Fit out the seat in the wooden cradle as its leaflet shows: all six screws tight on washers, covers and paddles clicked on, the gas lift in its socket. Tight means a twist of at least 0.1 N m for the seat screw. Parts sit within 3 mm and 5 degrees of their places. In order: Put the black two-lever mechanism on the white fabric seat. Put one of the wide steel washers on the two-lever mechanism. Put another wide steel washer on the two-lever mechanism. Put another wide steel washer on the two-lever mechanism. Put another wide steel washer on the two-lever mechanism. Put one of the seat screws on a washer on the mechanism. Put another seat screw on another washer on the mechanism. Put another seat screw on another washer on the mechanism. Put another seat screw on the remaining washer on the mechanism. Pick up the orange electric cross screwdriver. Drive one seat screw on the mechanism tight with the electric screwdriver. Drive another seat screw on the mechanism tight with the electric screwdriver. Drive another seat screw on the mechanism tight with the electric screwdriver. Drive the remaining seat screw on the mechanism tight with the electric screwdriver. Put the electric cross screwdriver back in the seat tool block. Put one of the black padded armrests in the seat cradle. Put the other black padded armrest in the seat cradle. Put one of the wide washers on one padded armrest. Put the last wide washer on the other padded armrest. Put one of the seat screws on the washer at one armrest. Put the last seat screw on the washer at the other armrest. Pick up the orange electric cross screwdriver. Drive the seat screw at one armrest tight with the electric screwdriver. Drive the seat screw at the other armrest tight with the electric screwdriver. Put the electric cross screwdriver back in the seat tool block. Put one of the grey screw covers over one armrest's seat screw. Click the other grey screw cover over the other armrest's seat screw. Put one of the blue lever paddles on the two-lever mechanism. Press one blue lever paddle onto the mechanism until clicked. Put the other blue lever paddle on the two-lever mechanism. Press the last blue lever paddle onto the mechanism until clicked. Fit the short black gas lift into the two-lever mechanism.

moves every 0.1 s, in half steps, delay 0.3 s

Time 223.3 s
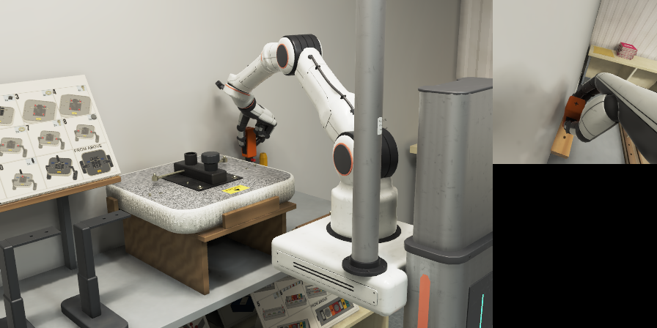C517 R500633763476591534578497563035t522537676i534593678m509594677r486561579l469560572e534546628

R500498497
R498502496499500502500
R497506498
R497506498
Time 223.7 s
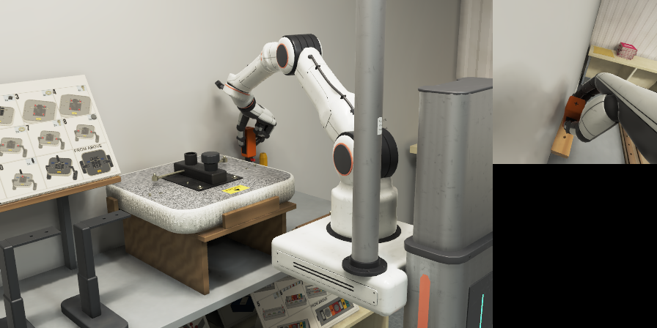C517 R500633763476591534578497563035t522537676i534593678m509594677r486561579l469560572e534546628

R495506497
R495506497499500502500
R497506498
R498506499
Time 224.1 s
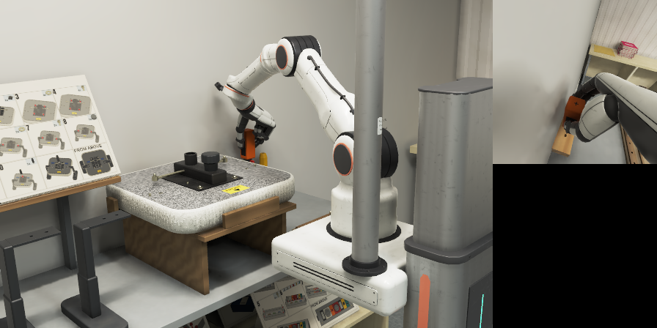C517 R499635763475591533578498563035t522537676i534593678m509594677r486561579l469560572e534547628

R500506497
R500506497
R500506497
R500504497t502540486
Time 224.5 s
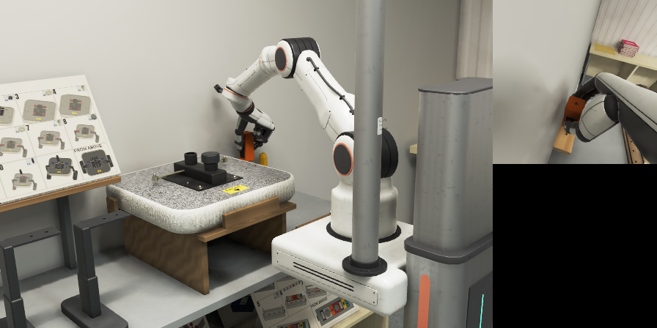C517 R498638763475591532578499563035t522537676i534593678m509594677r486561579l469560572e533548629

hold
R502498497
hold
hold
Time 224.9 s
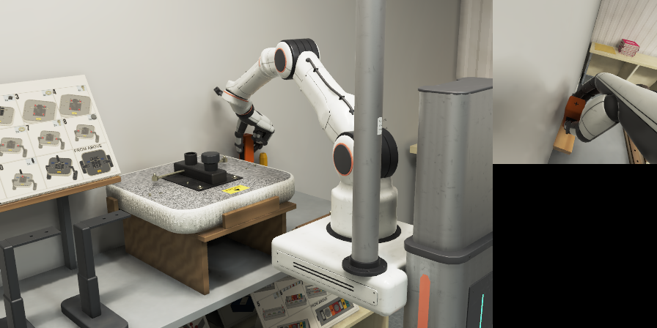C517 R498639763475591533578499563035t521537676i534593678m509594677r486561579l469560572e533549629

R501504498
R501516498
R501532498
R501542496
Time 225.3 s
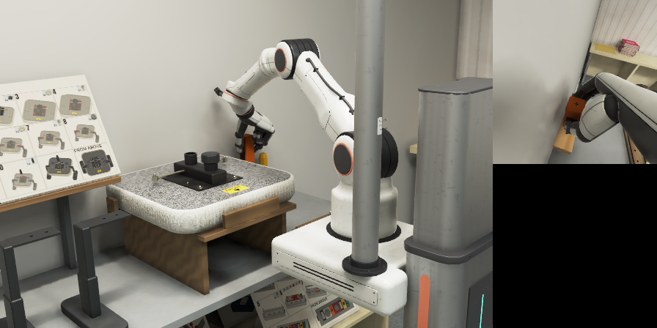C517 R498640763475591533578499563035t521537676i534593678m509594677r486561579l469560572e533549630

R501542496t505540486
R500534497502500501500
R501524498
R501514498
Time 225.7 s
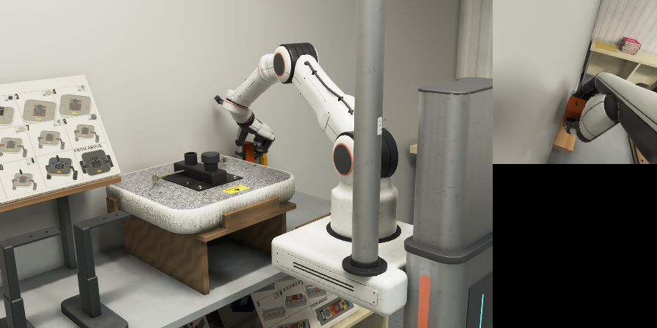C517 R498649763475591532578499563035t521537676i534593678m509594678r486561579l469560572e532552632

hold
hold
hold
R502498497t502521495i498489497m500490497
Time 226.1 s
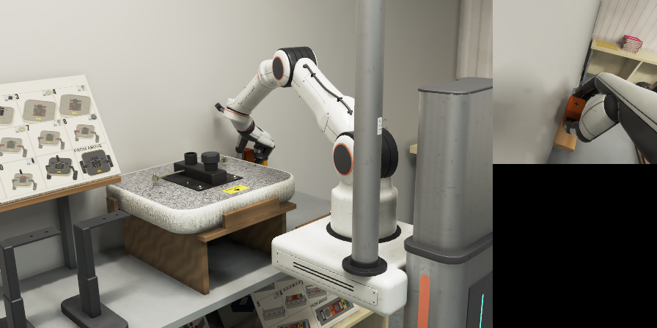C517 R498653763474591533578499563035t521537676i534593678m509594677r486561579l469560572e532554632

Rt499500500i500499500m500499500
R501496498t500499500i500501500m500501500
Rt500499500i500502500m500502500
Rt500500499i500503500m500502500
Rt500499500i500503500m500502500
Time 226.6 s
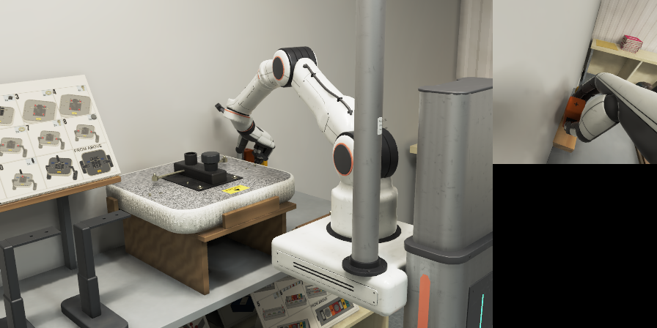C517 R498653763474591533578499563039t520534677i534594679m509595678r486561579l469560572e532554632

Rt501493500i500509500m500508500r500500504l501498504
Rt501494500r500498505l500498504
Rt501496500m500505500r500497510l501497508
Rl501499504
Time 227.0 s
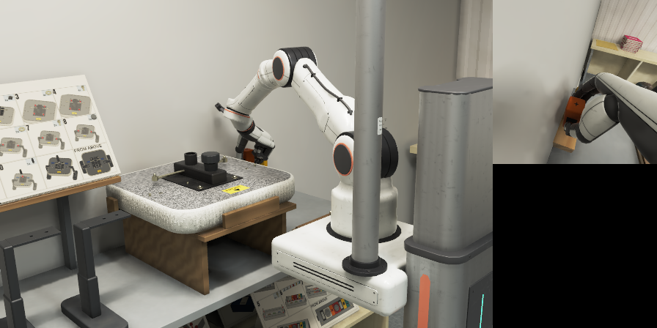C517 R498653763474591533578499563043t520533676i534597679m509598678r486561579l469560572e532554632

Rr500500505
Rt500501500r500500503l500500502
Rr500500503
Rl500500502
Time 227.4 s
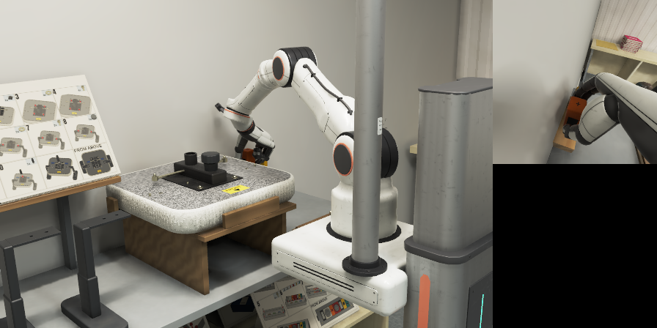C517 R498653763474591533578499563055t521528676i534604679m509604678r486557590l469557579e532554632

R500492497r500500502l501500502
R500480497l501500502
R501458498
R501432498l500499502
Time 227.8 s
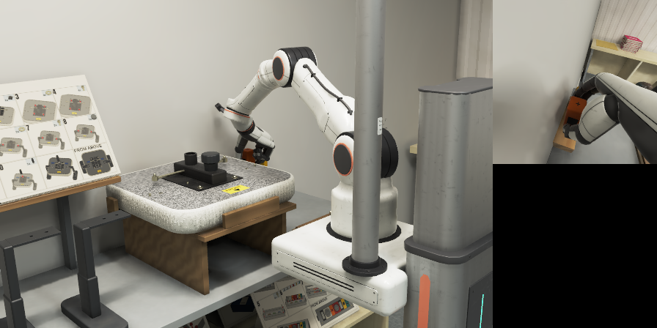C517 R498653763475591533578499563054t521529676i534604679m509604678r486558593l469557582e532554632

R501420498
R500430497
R495444487498496499500l501500500
R486456465498490496500
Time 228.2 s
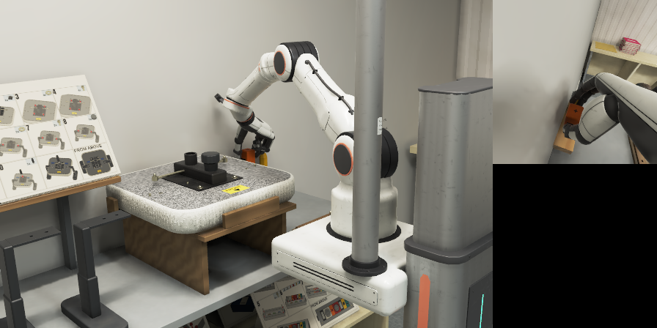C517 R498643763474591533578499563054t521529676i534604679m509604678r486558594l469556584e533550631

R476458441499486494500
R467456422499482494500
R461454411497480493500
R456456407497478493500
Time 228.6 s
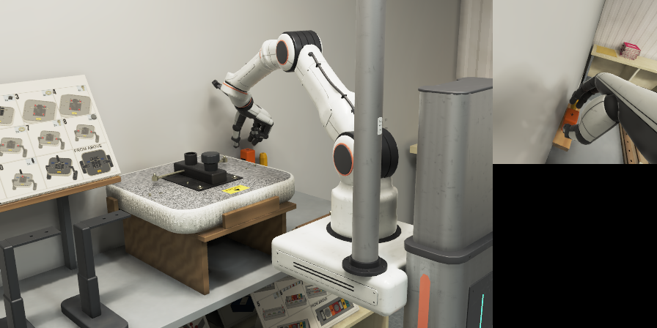C517 R495630756475592531574498568054t521529676i534604679m509604678r486558594l470556584e534540623

R456460407497478493500
R455462404497478493500
R455466404497478493500
R455468404497476493500
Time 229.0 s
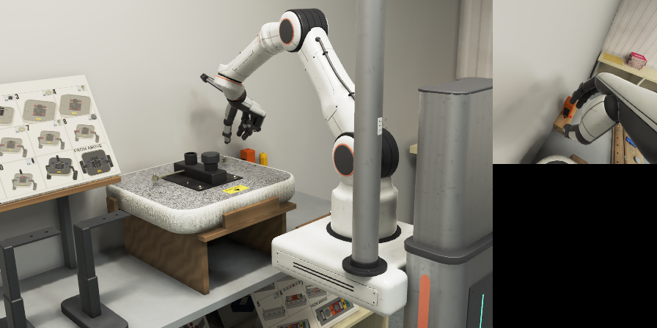C517 R487622739475593528564495577054t521529676i534604679m509604678r486558594l470556584e535530612

R454470403499476492500
R454470403499478492500
R451472404497478493500
R451474404497478493500
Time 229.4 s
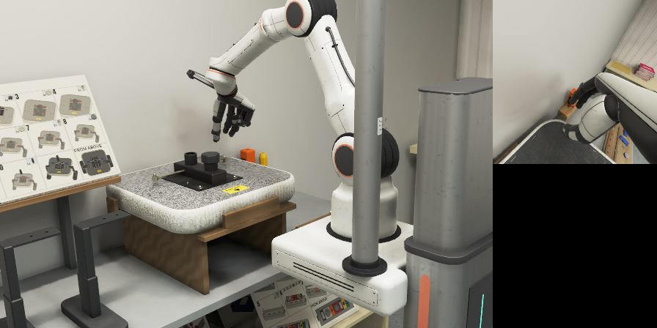C517 R476614715476594523547490587054t521529676i534604679m509604678r486558594l470556584e539518594

R449478402499478494500
R449480402500476493500
R449482402500476493500
R449484402499478494500
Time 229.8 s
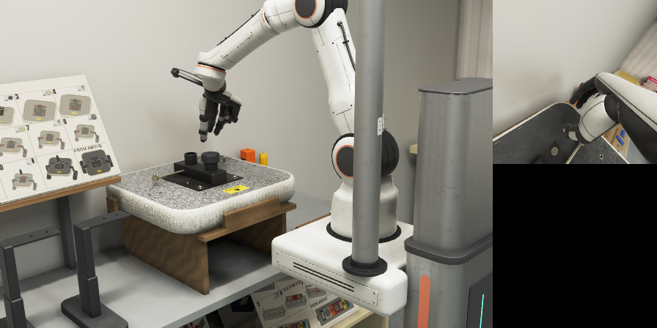C517 R465609694478595521533487594054t521529676i534604679m509604678r486558594l470556584e543513583

R446488403499478494500
R446492403502476494500
R446496403502476494500
R445498402501478496500
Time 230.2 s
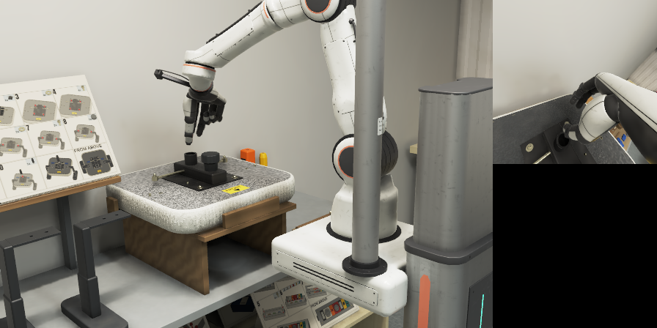C517 R454605672480596519516484597054t521529676i534604679m509604678r486558594l470556584e546511574

R446504403501478496500
R446506403502476494500
R446508403502476494500
R448512404502478494500
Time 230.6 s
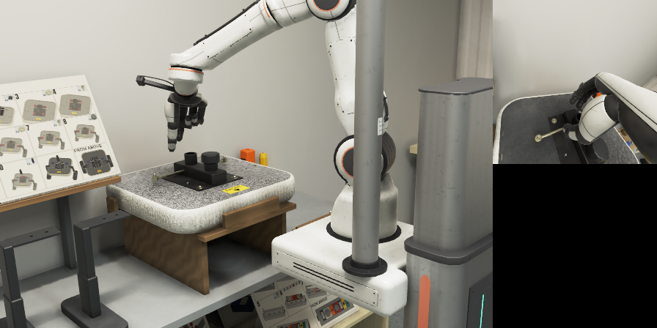C517 R443605651481596519499481598054t521529676i534604679m509604678r486558594l470556584e547510569

R448518401502478497500
R449518402502476497500
R451520404502476497500
R449520402502478497500
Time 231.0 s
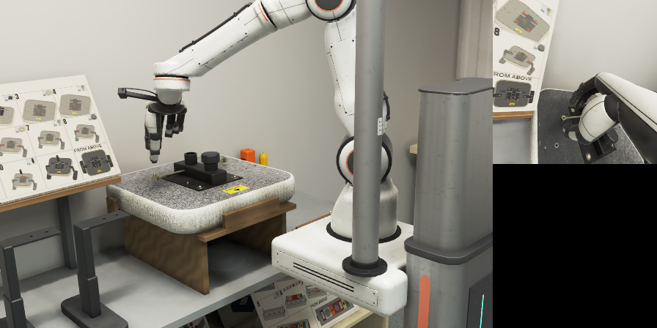C517 R431608629482596519482477596054t521529676i534604679m509604678r486558594l470556584e545510566

R449522402503478495500
R451524404505476496500
R454526403504476498500
R454524403504478498500
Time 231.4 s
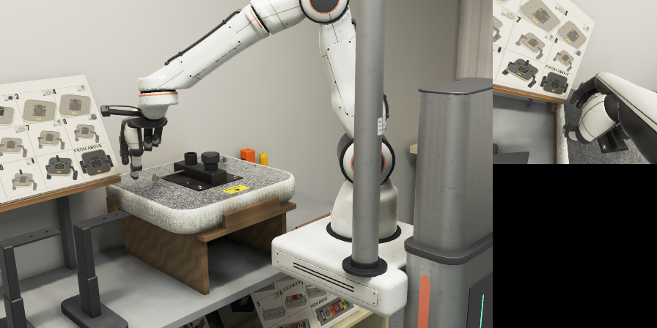C517 R422612611482596520467475591054t521529676i534604679m509604678r486558594l470556584e541511564

R455524401504478498500
R455526401506476499500
R457524408504478501500
R462520416503480500500
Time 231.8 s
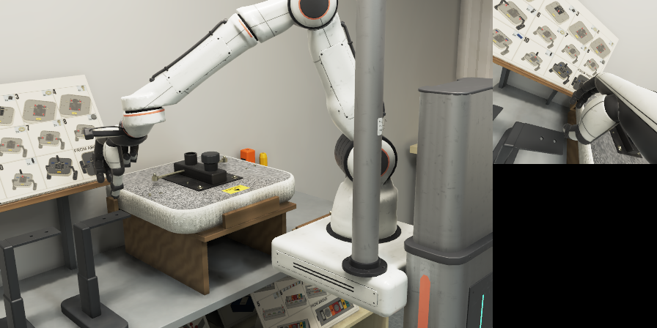C517 R410618587482596522450472582054t521529676i534604679m509604678r486558594l470556584e531515558

R469516434503484500500
R480510456502488501500
R492506477
R497500493
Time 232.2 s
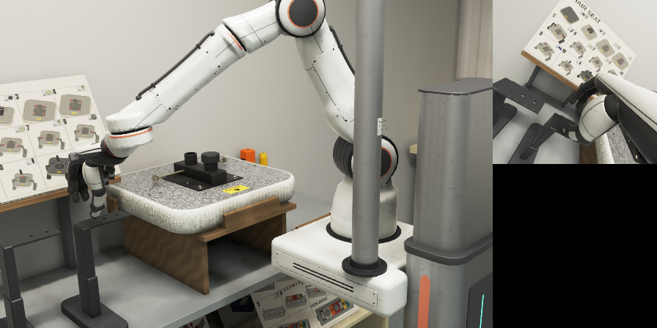C517 R401623569480595524439469573054t521529676i534604679m509604678r486558594l470556584e524518553

hold
hold
hold
hold
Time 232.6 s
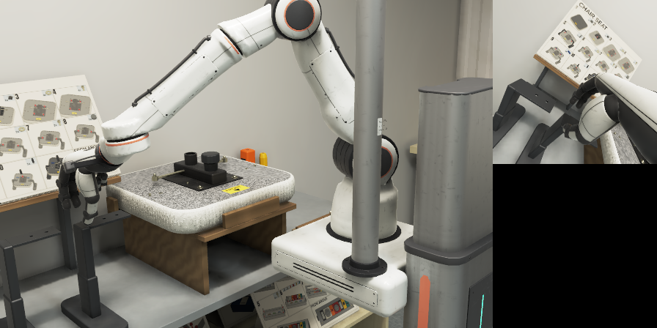C517 R400624565479595523437469571054t521529676i534604679m509604678r486558594l470556584e523519552

R503498502
R505498503
hold
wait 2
R502506501t500495500i500505499m500506499
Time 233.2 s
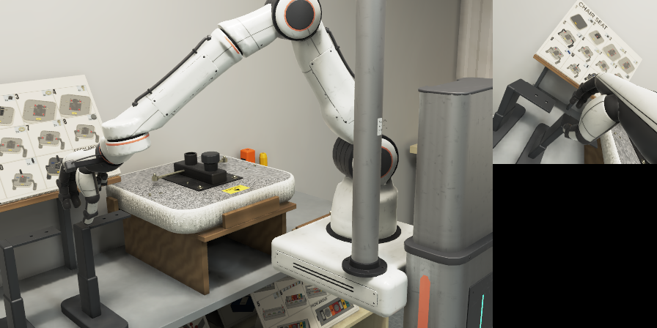C517 R400624566479595523437469571054t521529676i534604679m509604678r486558594l470556584e524519552

R502514501t500494500i500506499m500506499
R502524501i500505500m500505500
R502530501
R502542501
R503548500
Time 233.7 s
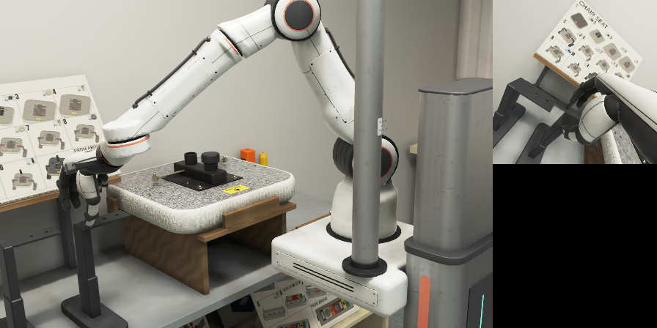C517 R400625566479595523437469571062t521525676i534608678m509609677r486558594l470556584e523519552

R504542501
R503528500
R502514501
hold
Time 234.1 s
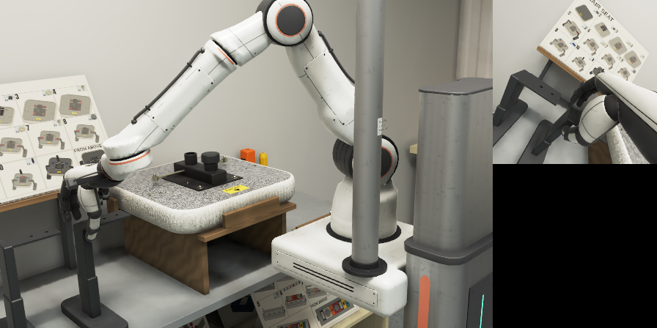C517 R400636566479595523437469571066t521523676i534610678m509610678r486558594l470556584e517522551

hold
hold
Rt500506500i500495500m500495500
hold
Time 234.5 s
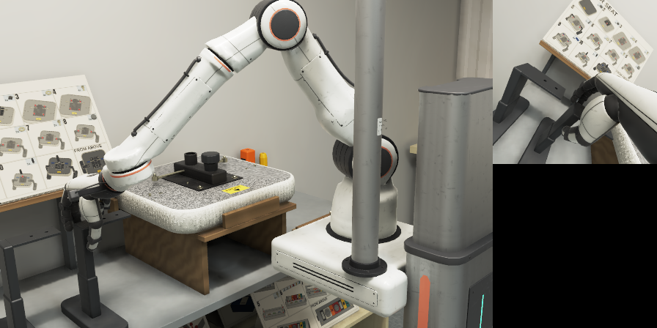C517 R400639566479595523437469571066t521523676i534610678m509610678r486558594l470556584e516523550

Rt500506500i500494500m500495500
Rt500504500i500494500m500495500
Rt500503500i500494500m500495500
Rt500498500i500494500m500495500
Ri500499500m500495500
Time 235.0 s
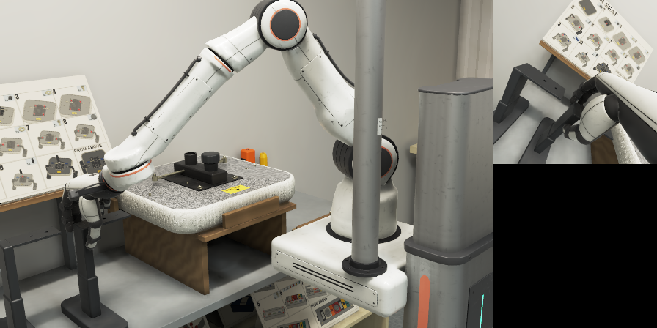C517 R400639566479595523437469571054t521529676i534604678m509605678r486558594l470556584e516523550

Rt500508499i499496499m500497499r500500499
Rt502524495i498488497m500491496r500500496l500500497
Rt503538490i498481495m499484494l501500496
Rt504540488i498480494m499482493r500500496
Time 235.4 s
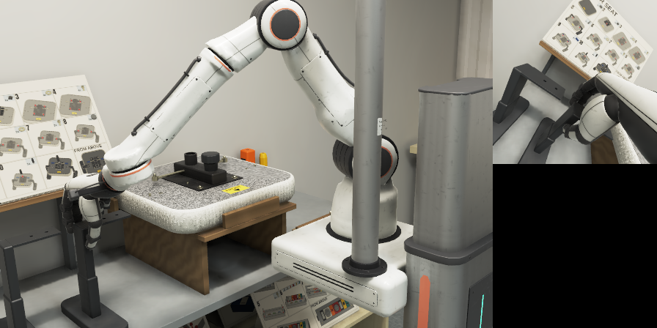C517 R400638566479595523437469571051t521528677i534600679m509600678r486558594l470556584e516523550

Rt503540488i498478494m499480493r500500496l501501496
Rr500500496
Rr500501496l501501497
Rr500501496l500501497
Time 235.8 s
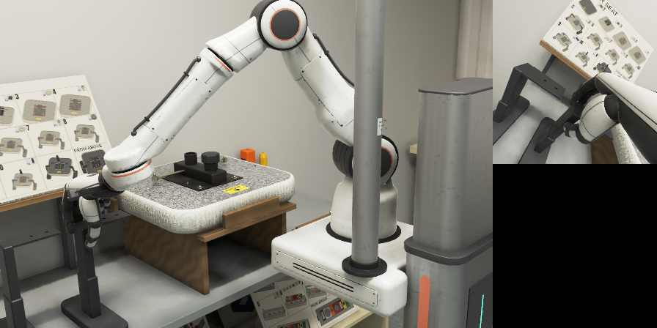C517 R400639566479595522437469571046t521532676i534599678m509600677r486557589l470556581e516523550

R503496500
R503492500r499501496l500501497
R503488502
R504482505r499501497l500501498
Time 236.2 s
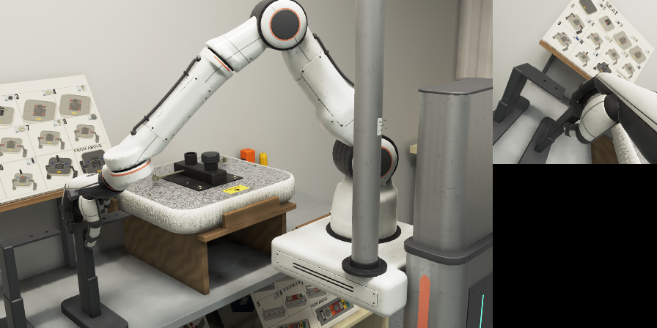C517 R400639566479595522437470571046t521532676i534599678m509599677r486558584l470557576e516523551

R506474512
R512466518t504540487i498484495r500502498l500501499
R517466527
R524462539
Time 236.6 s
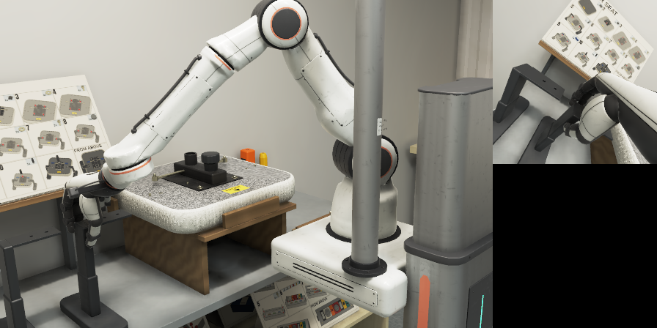C517 R400638566479595522437469571044t521532676i534595677m509599677r486559581l469558574e517522551

R529466553
R534470563
R538480574
R541486581
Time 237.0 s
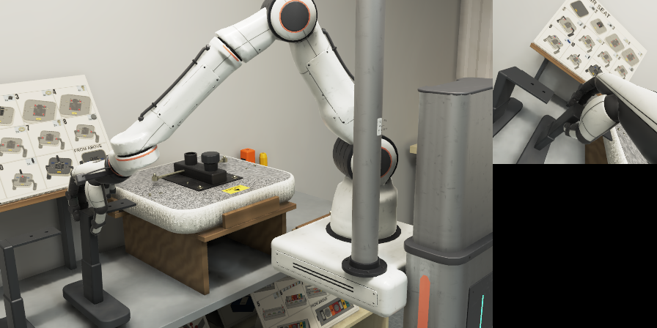C517 R404630574478595523437469571044t521532676i534596677m508598677r486560580l469559573e525518555

R542496582
R542502579500502500500
R538508571
R531510559
